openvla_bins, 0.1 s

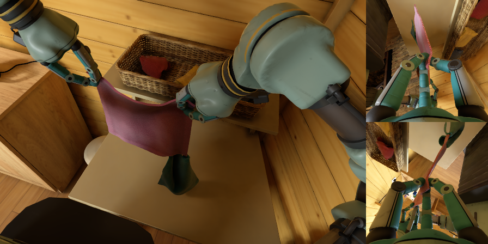R 10 -32 447, -42 20 88, -47 78 -41, 0, tips 0 -12 146, 5 3 149, -4 1 148. L -185 -93 458, 38 48 79, -16 -81 56, 3, tips 0 9 144, 10 4 149, 7 -5 144. Base. Camera 874, 7 -61 -79

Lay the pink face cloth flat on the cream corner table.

129 129 127 128 128 125 103 128 128 128 128 128 128 128 128 128 128 130 128 132 134 136 100 128 128 128 128 128 128 128 128 128 128 128 128
